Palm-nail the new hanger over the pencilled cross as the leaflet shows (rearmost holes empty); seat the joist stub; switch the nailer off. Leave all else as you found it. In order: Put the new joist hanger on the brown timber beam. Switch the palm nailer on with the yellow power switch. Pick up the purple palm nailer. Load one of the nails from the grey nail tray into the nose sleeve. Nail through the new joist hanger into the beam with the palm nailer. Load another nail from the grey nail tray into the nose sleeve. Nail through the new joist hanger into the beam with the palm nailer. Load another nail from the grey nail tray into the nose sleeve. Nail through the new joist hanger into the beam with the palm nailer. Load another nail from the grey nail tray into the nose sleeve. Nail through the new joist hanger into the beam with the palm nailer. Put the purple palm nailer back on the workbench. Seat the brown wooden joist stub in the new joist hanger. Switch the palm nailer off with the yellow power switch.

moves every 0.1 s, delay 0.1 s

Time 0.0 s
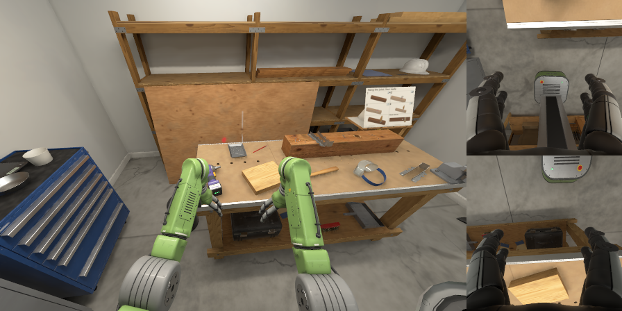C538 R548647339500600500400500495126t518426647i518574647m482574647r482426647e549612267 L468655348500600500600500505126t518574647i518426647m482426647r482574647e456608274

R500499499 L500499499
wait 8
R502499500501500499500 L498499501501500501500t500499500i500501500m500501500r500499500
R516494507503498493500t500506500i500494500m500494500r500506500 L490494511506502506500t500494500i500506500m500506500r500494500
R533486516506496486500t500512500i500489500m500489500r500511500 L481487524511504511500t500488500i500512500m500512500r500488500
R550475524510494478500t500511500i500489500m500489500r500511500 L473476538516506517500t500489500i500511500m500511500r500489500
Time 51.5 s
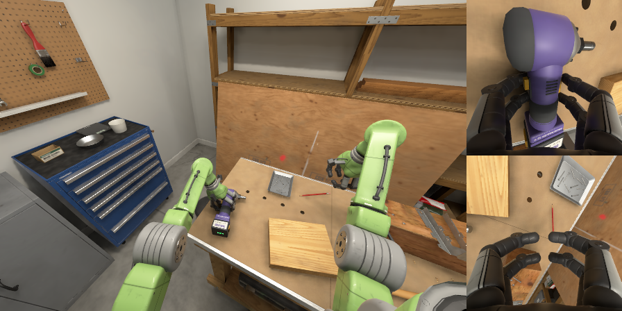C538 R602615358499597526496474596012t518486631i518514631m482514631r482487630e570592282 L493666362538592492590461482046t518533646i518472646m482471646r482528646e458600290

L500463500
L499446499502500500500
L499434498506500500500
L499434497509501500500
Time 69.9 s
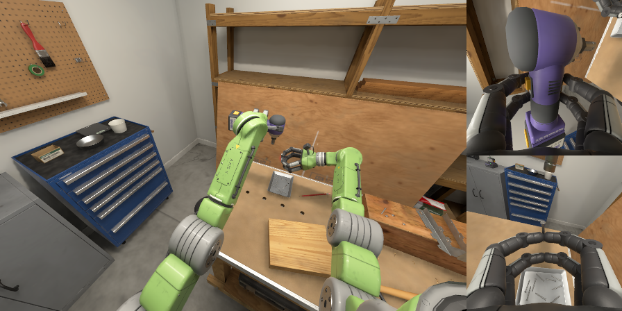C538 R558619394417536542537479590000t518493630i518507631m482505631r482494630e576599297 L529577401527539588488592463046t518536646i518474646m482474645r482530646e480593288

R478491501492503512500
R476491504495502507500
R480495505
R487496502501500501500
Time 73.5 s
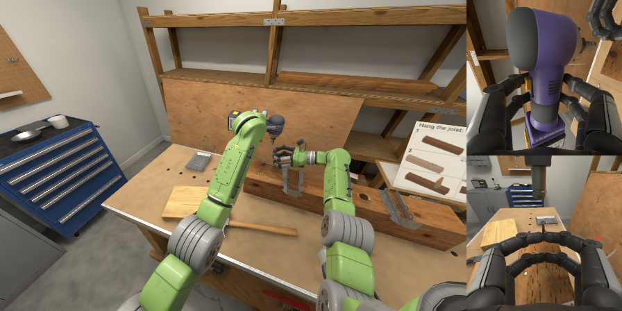C538 R547616397413526542543496590000t518493630i518507631m482505631r482494630e571601298 L528577401526539588488592463046t518536646i518474646m482474645r482530646e478593289

B494486499
B491479498
B489472497
B486466496
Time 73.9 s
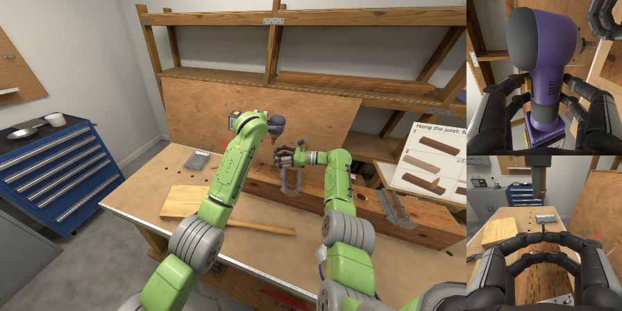C539 R549616396413527542543496590000t518493630i518507631m482505631r482494630e575601296 L529577401527539588488592462046t518536646i518474646m482474645r482530646e482593287

B484461496
B482456496
B480452496
B479448495
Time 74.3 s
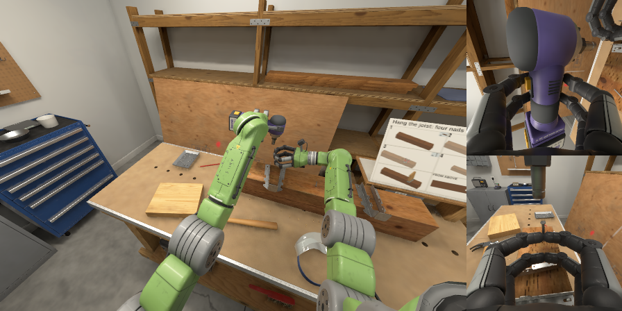C538 R548615396413526542543496590000t518493630i518507631m482505631r482494630e575601297 L529577401527539588488592463046t518536646i518474646m482474645r482530646e483593287

B478446494
B477443494
B475441494
B475440494
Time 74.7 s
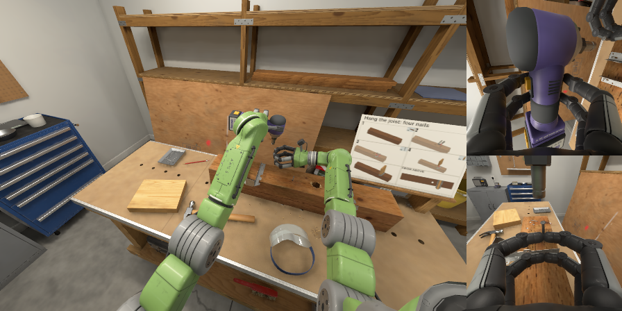C538 R548616396413527542543496590000t518493630i518507631m482505631r482494630e573601297 L529577401527539588488592463046t518536646i518474646m482474645r482530646e480593288

B475440494
B476441494
B476442495
B477445495
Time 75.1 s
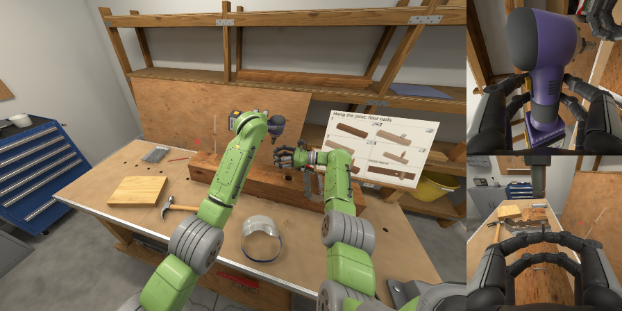C538 R548616396413526542543496590000t518493630i518507631m482505631r482494630e572601298 L529577401527539588488592463046t518536646i518474646m482474645r482530646e479593288

B478448495
B480451495
B482455495
B484460496
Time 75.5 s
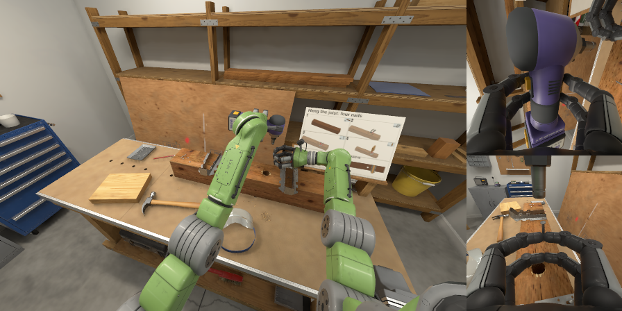C538 R548616396413526542543496590000t518493630i518507631m482505631r482494630e572601298 L528577401526539588488592463046t518536646i518474646m482474645r482530646e479593288

B486466497
B488471497
B491477497
B493483498
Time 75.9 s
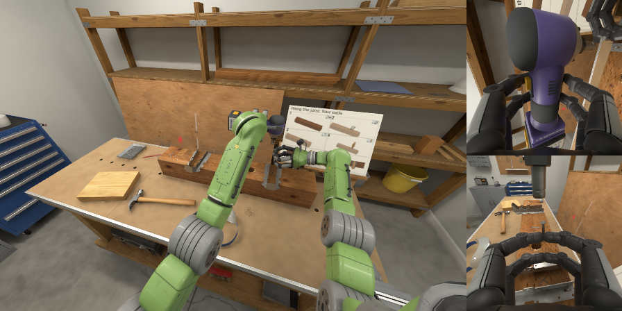C538 R547616397413526542543496590000t518493630i518507631m482505631r482494630e571601298 L528577401526539588488592463046t518536646i518474646m482474645r482530646e478593288

B496490500
hold
hold
hold
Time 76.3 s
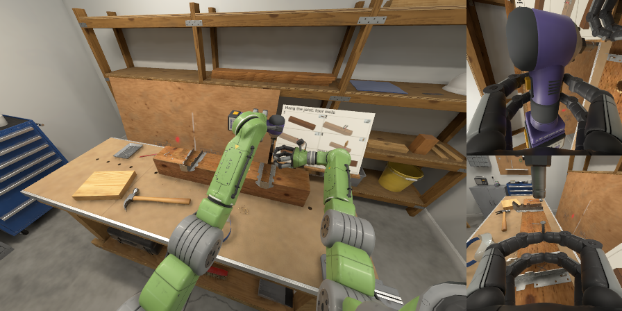C538 R547616397413526542543496590000t518493630i518507631m482505631r482494630e571601298 L528577401526539588488592463046t518536646i518474646m482474645r482530646e478593289

hold
hold
hold
hold
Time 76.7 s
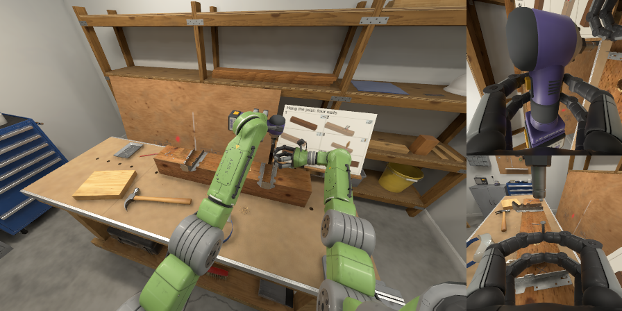C538 R548616396413527542543496590000t518493630i518507631m482505631r482494630e573601297 L529577401527539588488592463046t518536646i518474646m482474645r482530646e480593288

hold
hold
R495496499 L497496497
R493494500
